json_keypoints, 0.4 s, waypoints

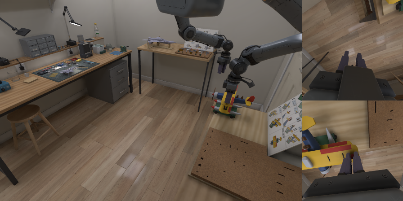R 241 -161 1003, 0 0 -100, -80 -60 0, 10. L 533 199 990, 0 0 -100, -100 -5 0, 26. Base. Camera -507 -730 1534, 35 76 -55, 91 -41 1
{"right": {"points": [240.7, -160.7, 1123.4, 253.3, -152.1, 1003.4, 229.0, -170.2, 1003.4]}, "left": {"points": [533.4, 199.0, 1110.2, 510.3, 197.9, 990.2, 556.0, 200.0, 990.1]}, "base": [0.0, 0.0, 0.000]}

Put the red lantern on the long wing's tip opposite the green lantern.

{"right": {"points": [240.1, -160.2, 1120.6, 248.7, -154.6, 1000.6, 232.4, -166.7, 1000.6]}, "base": [-0.1, -0.1, 0.000]}
